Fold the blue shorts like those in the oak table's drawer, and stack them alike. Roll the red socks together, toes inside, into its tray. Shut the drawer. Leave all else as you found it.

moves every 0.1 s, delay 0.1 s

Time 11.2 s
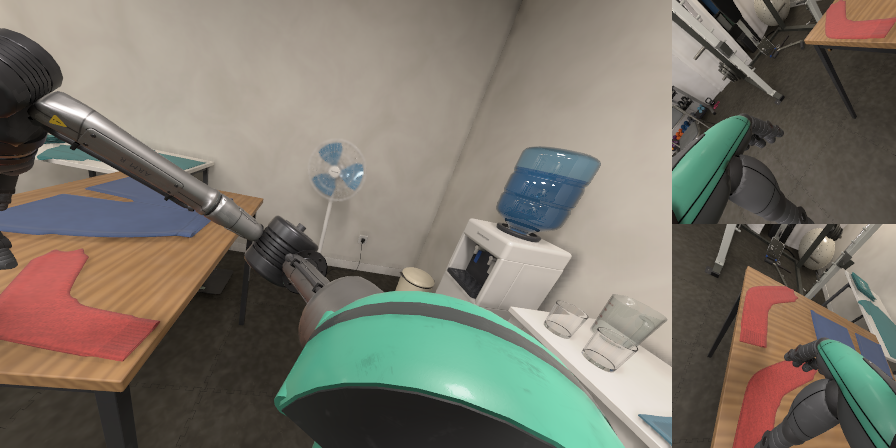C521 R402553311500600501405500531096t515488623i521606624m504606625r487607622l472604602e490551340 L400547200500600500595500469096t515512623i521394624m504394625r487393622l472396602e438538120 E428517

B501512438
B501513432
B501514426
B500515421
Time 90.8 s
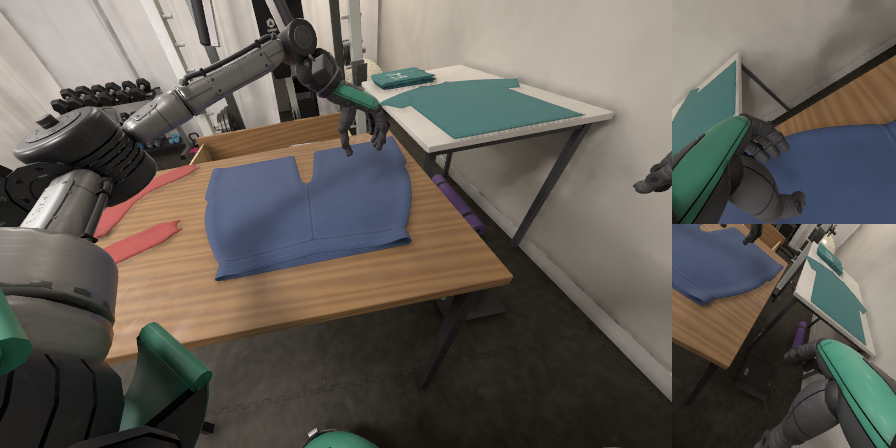C543 R580545290501600500492500600096t515488623i521606624m504606625r487607622l472604602e616546206 L504559379500600499403500474051t515486624i521420625m504420625r488419622l473417609e423527319 E531531

L484512535500505500500
L486510533501505500500
L487509529501505500500
L489507523
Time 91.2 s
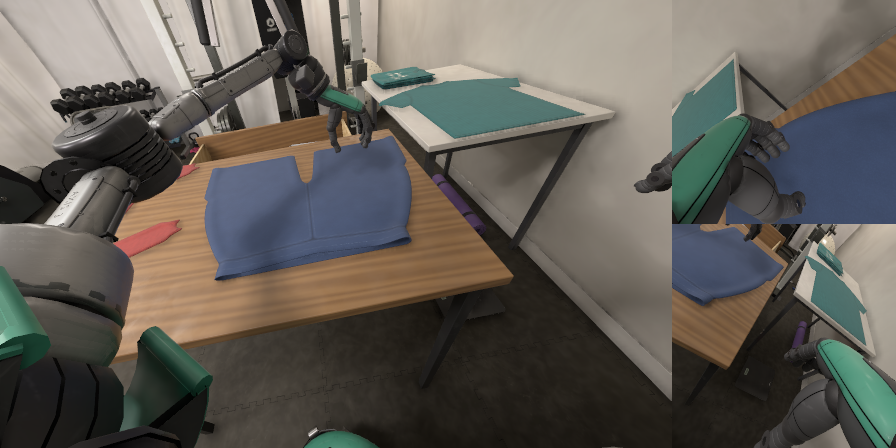C543 R579544289501600500492500600096t515488623i521606624m504606625r487607622l472604602e616546206 L497564394500600500402500482051t515486624i521420625m504420625r488419622l473417609e432528322 E531531

L492505517500502500500
L496502509
hold
hold
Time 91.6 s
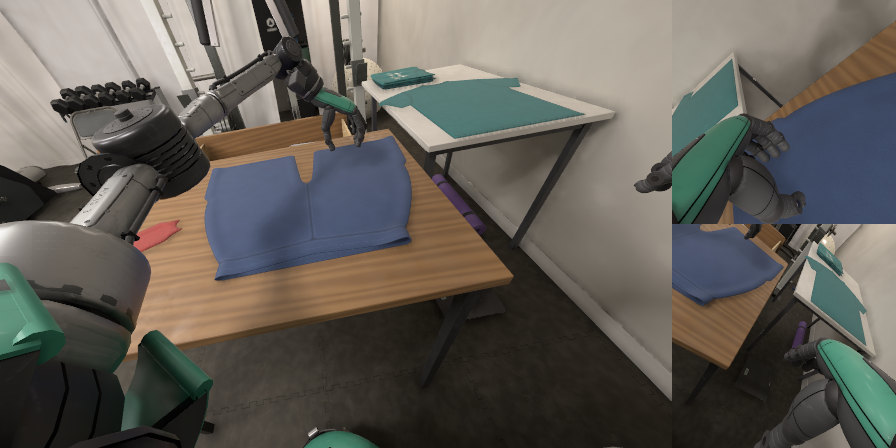C543 R579544289501600500492500600096t515488623i521606624m504606625r487607622l472604602e616546206 L495566398501600500401500484051t515486624i521420625m504420625r488419622l473417609e437528323 E531531

hold
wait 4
R499500500
R496500501500500502500
R490502502500499505500
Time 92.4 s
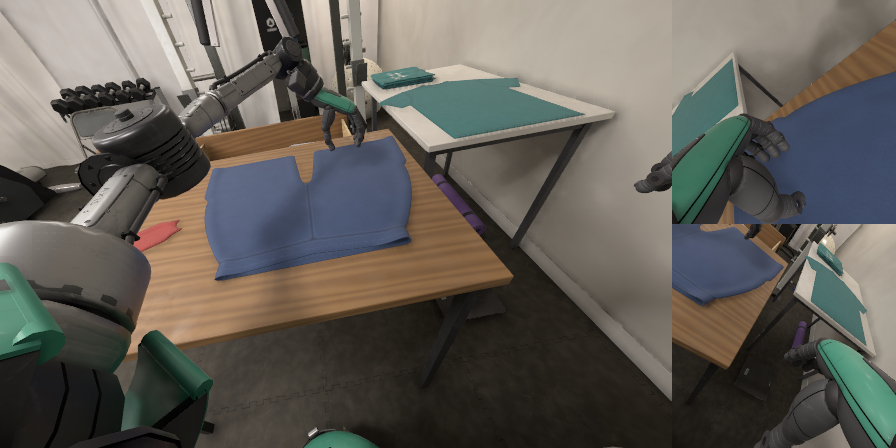C543 R579544290500600500492500600096t515488623i521606624m504606625r487607622l472604602e616547207 L495566398500600500401500484051t515486624i521420625m504420625r488419622l473417609e437528323 E531531

R483504504500498510500e499502501
R476505505499497514500e499503502
R469504506498497518500e498504504 L500499500
R462504507497496523500e497508506
